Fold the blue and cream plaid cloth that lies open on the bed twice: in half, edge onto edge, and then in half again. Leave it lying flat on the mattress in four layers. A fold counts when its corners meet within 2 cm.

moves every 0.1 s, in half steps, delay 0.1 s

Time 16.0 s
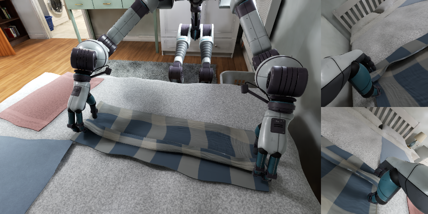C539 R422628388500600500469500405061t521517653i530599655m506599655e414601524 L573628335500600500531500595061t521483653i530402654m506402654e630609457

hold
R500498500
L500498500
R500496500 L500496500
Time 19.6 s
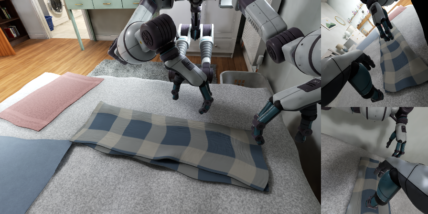C539 R530599378495600502585505447090t521502653i530613655m506613655e454589475 L576595332490597479599508492090t521498653i530387655m506387654e631579439

R601506485502474499500 L503502498496526498500
R599508482500476500500 L503502498496524498500
R599508479500480500500 L505504496496520498500
R598510478500484500500 L505506496499516498500
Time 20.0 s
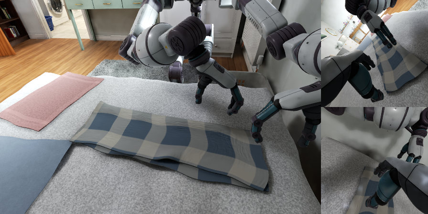C539 R552601374495600502593505463090t521502653i530613655m506613655e471586466 L577596331487597478596507474090t521498653i530387655m506387654e628573436

R592510477500488500500 L505508496499510498500
R581510478e562478477 L503506498499506498500
R566508479497498500500 L502508499
R555508480 L502508499
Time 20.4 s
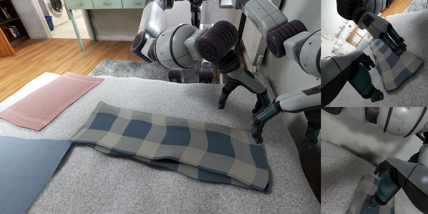C539 R569603370494600502595506469090t521502653i530613655m506613655e485581461 L577598331487597478595506468090t521498653i530387655m506387654e627571435

R544510482e528478487 L502508499
R531508485e512474489 L502506499
R517502490e506480491 L500504500
R506502495 L500502500
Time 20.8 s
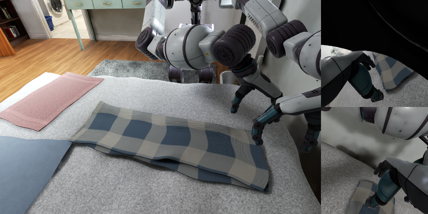C539 R577605366494600502595506469090t521502653i530613655m506613655e490576458 L578599330487597478595506469090t521498653i530387655m506387654e627572435

hold
hold
hold
R500504500e506512501 L500506500
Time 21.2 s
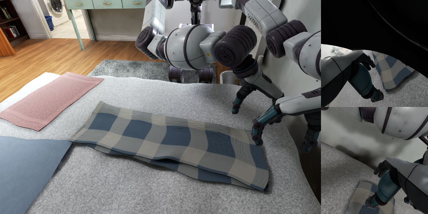C539 R577605366495600502595505469090t521502653i530613655m506613655e490576458 L578599330487597478595506469090t521498653i530387655m506387654e627571435

R500520500e517542503 L500522500e493528498
R502542499502500499500e524572502 L500542500e489556495
R502556499e524584502 L499556498503500500500e489570495
R502556499e520582500 L499556496e492570493
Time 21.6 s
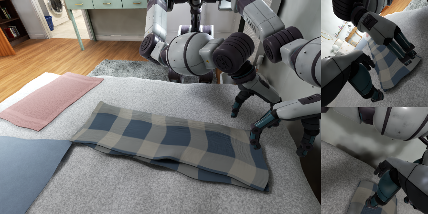C539 R577613366496600502595505469090t521502653i530613655m506613655e494589459 L578607330487597479595506469090t521498653i530387655m506387654e625582435

R500544500e519576499 L499544498e495568494
R501530502e516568495 L501530502e500564493
R501514502498500501500e514552492 L501512502497500500500e500552493
R500502500e512526496 L500498500
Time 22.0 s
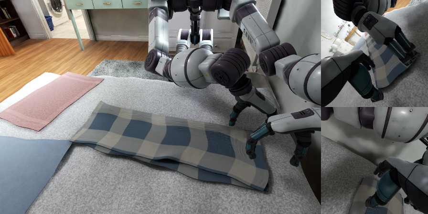C539 R577620366496600502595505468090t521502653i530613655m506613655e497604458 L578615330487597478595506469090t521498653i530387655m506387654e624595433

hold
hold
hold
hold
